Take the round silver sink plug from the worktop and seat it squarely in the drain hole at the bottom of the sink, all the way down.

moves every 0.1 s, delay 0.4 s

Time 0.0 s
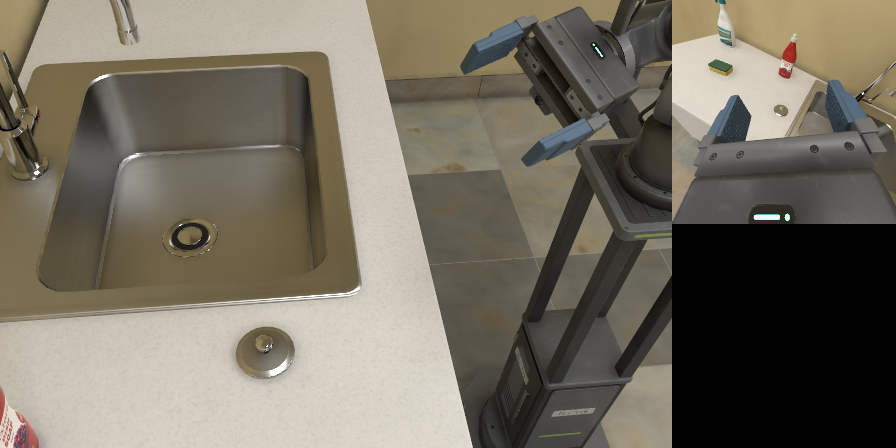C548 R536592367414507449451459577094

hold
R496504499501500498500
R490511498502500495495
R482521496503500491500
R474531494503501486487
R468538492504501483500
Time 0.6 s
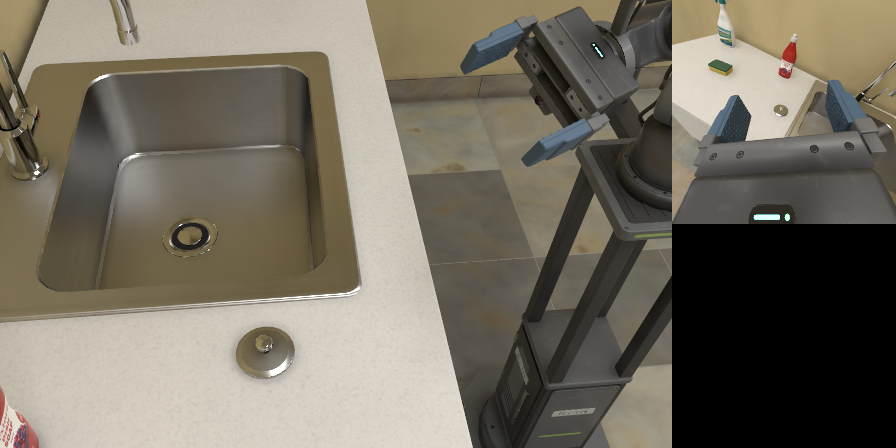C548 R536592367414507449451459577094

R465541492504501482481
R464542492503501481500
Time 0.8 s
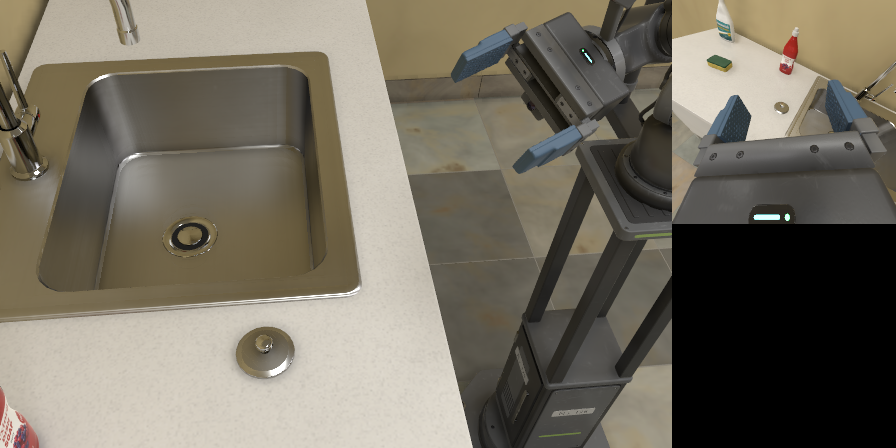C548 R533595366415512449449460576094

R463543491503502481489
R463543491503502482500
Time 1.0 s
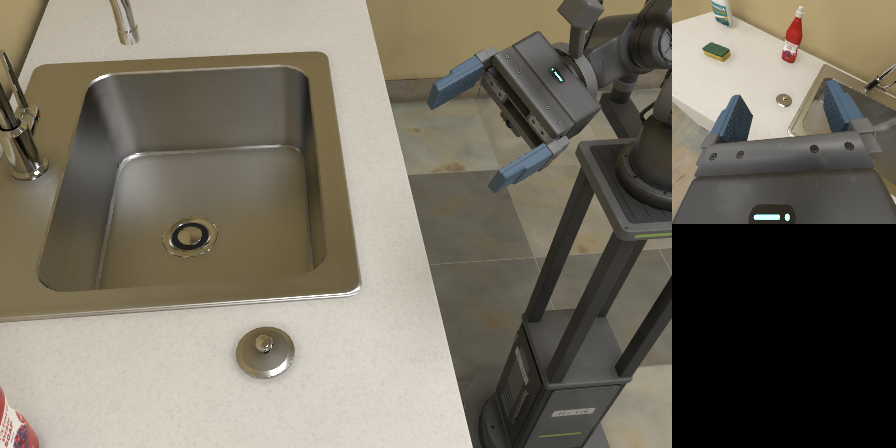C548 R527602365416523450445465576085

R464543491502502482495
R464542492502502483500
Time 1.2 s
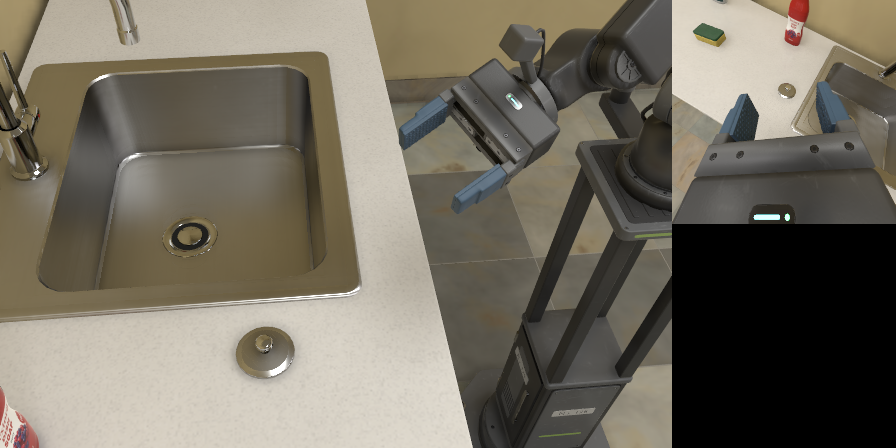C548 R519611363420535451441470575070

R465540492502503484500
R466540491502503485500
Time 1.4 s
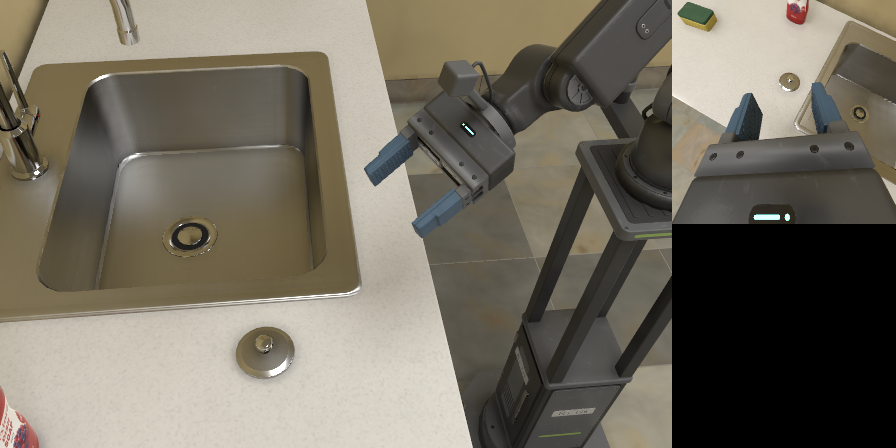C548 R511620361425547453438477575061

R466540489502504486500
R468537489502503488500
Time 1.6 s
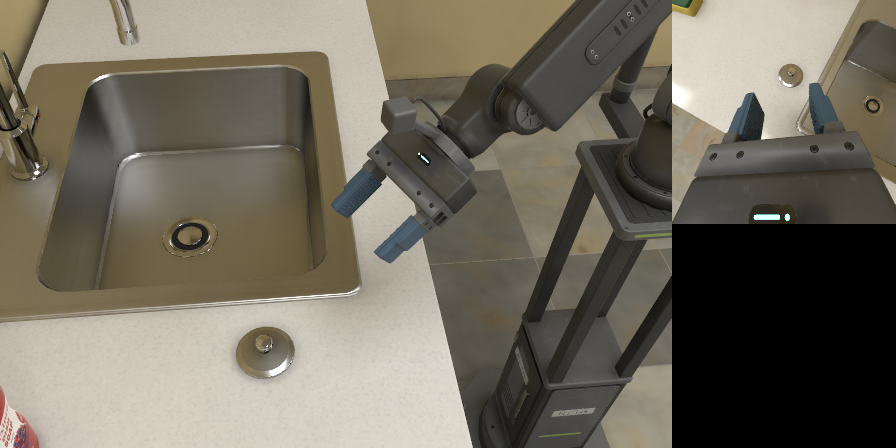C548 R504629359432558455437484576057

R474530491501503490500
R482521493501502494500
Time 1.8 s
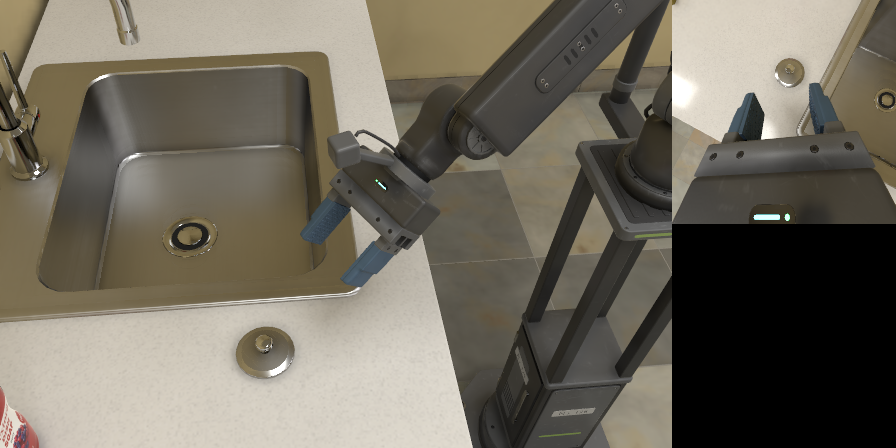C548 R496638357438566457437490577057

R490512495501501497500
R495505497
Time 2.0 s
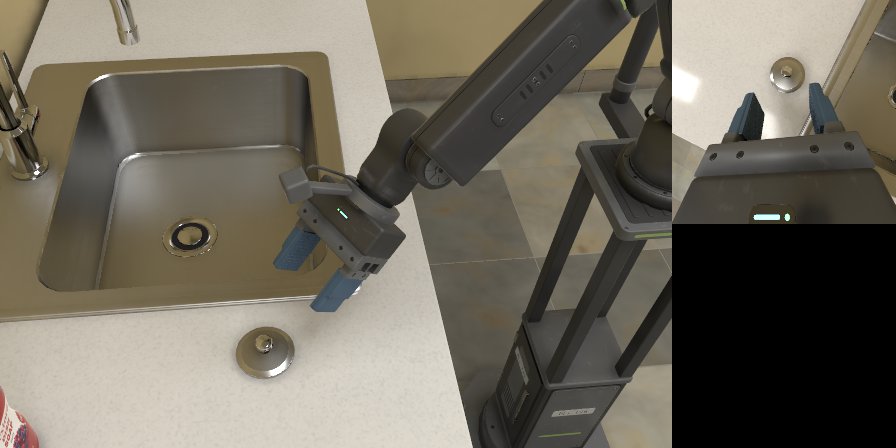C548 R489646355444573460438496579057

hold
hold
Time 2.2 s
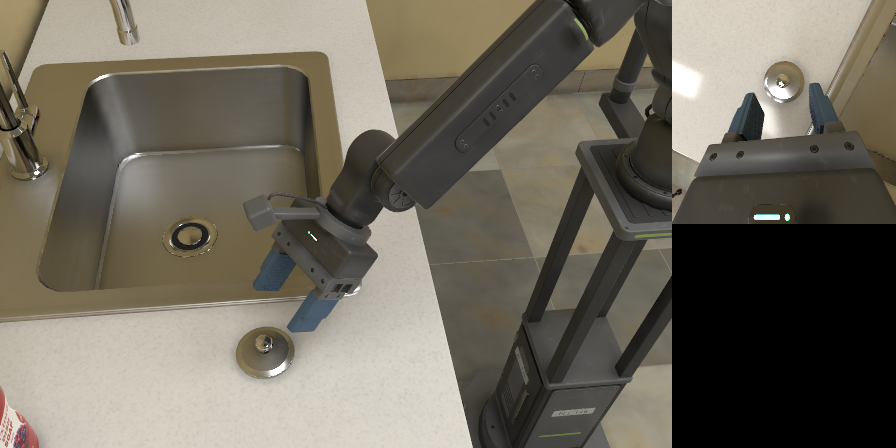C548 R484652353448577462440499580057

R500500500
hold
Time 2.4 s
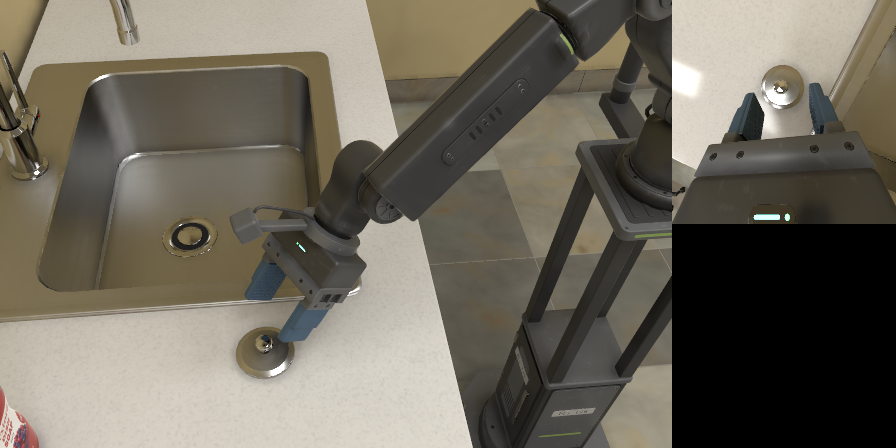C548 R482654353449578463440499580057

R498502498500500499496
R496504495
R493507491500500500487
R490510488
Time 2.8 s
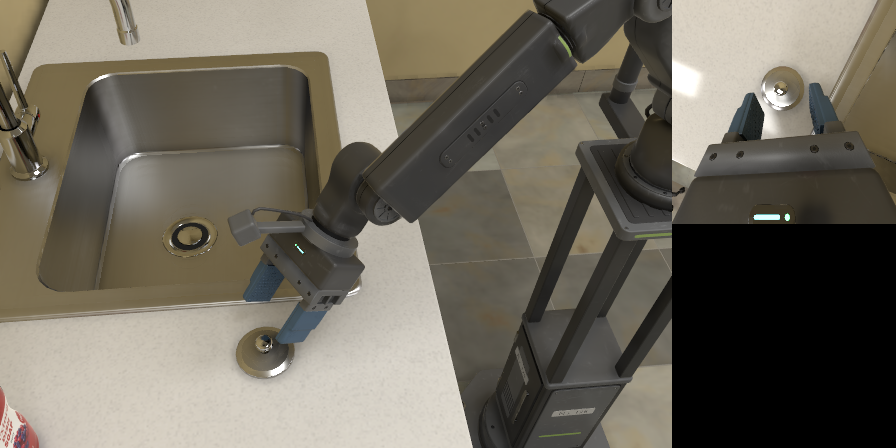C548 R482654352449578463440499580057

R490512489499500500488
R492510492
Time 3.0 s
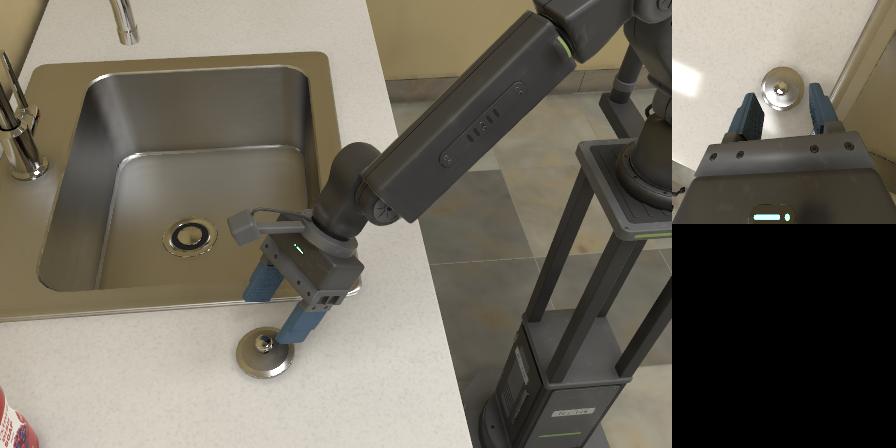C548 R482655352450578463440500580057

R495507496
hold
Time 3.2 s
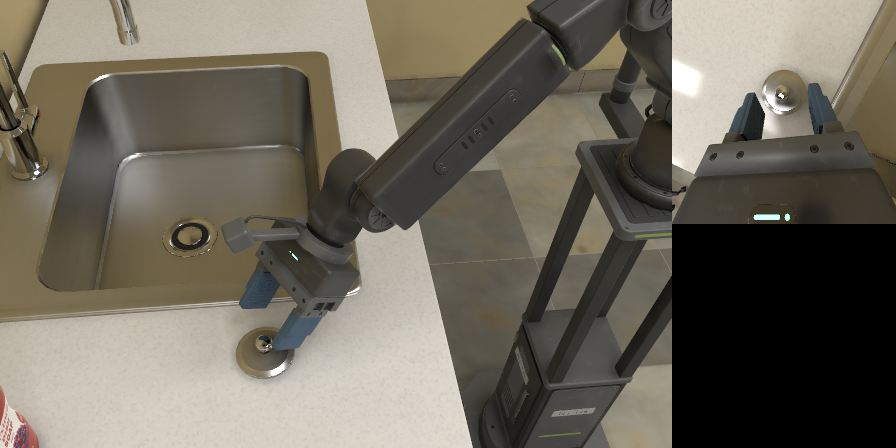C548 R480656350450578463440500580051

hold
hold
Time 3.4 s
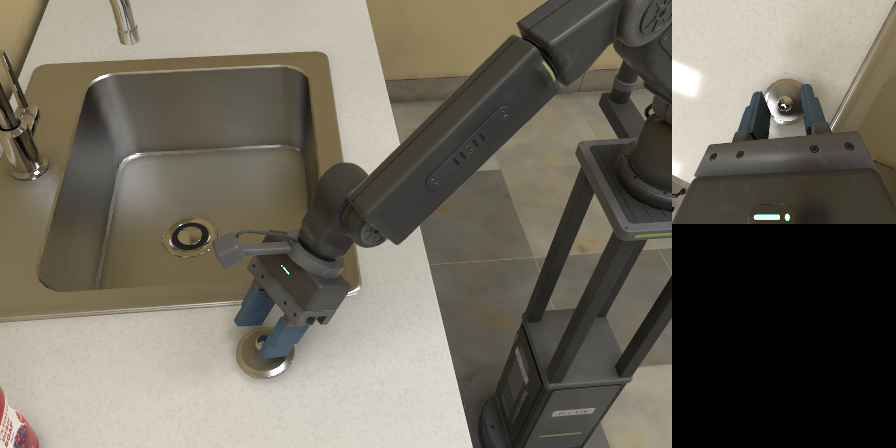C548 R478659348450578462440500580039

R500500500500500500461
hold
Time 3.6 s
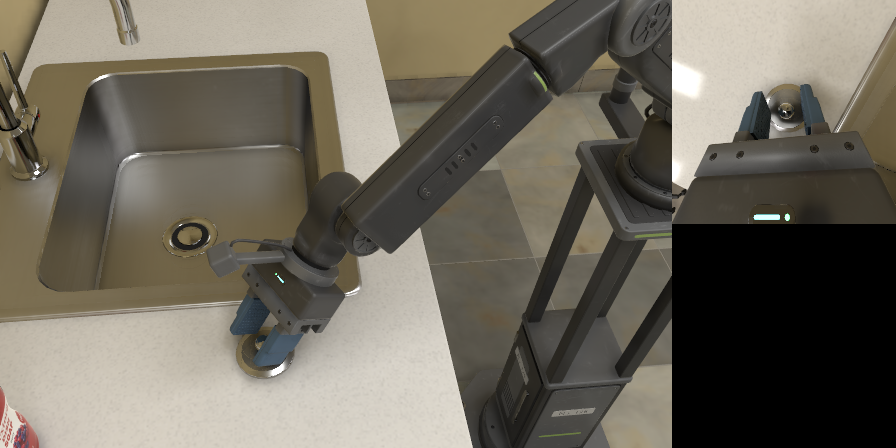C548 R477660347450578462440501580039

hold
hold
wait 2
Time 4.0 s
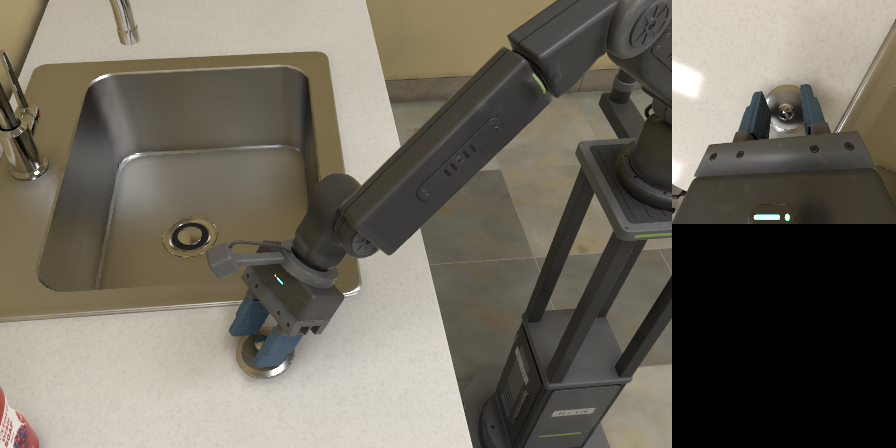C548 R477661347450578462440501580039

hold
hold
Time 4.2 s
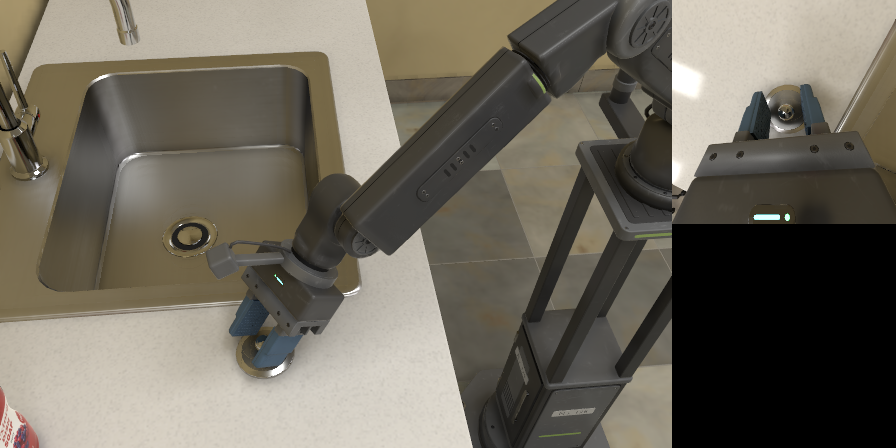C548 R477661347450578462440501580036

hold
hold
